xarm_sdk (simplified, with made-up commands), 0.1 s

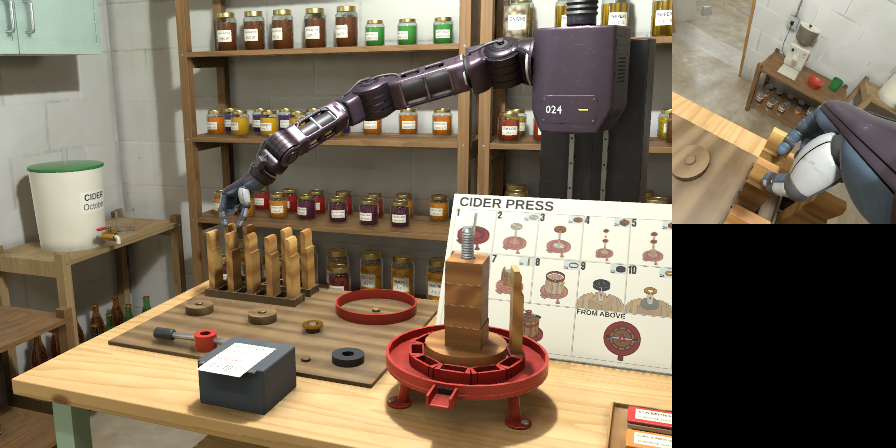R 497 -632 182, 31 3 -95, 15 -99 1, 13, tips 13 21 104, 13 57 105, 5 36 63, -8 34 56, -17 33 50. Base. Camera 1692 448 526, -81 -54 -22, -55 83 -2
arm.set_servo_cartesian([497.1, -632.3, 181.8, 179.2, -18.1, 9.0])
arm.set_gripper_position(136)
arm.move_thumb(12.6, 21.3, 104.4)
arm.move_index(12.7, 57.2, 105.5)
arm.move_middle(5.3, 36.5, 62.7)
arm.move_ring(-8.5, 33.9, 55.8)
arm.move_little(-17.5, 33.1, 50.0)
base.move(0.0, 0.0, 0.0)

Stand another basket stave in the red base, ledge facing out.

arm.set_servo_cartesian([497.5, -633.9, 179.4, 179.1, -18.1, 8.6])
arm.set_gripper_position(139)
arm.move_thumb(13.0, 21.1, 104.8)
arm.move_index(12.6, 57.5, 105.5)
arm.move_middle(5.3, 36.3, 62.0)
arm.move_ring(-8.6, 33.3, 55.5)
arm.move_little(-18.0, 33.1, 50.1)
base.move(0.1, 0.1, 0.0)
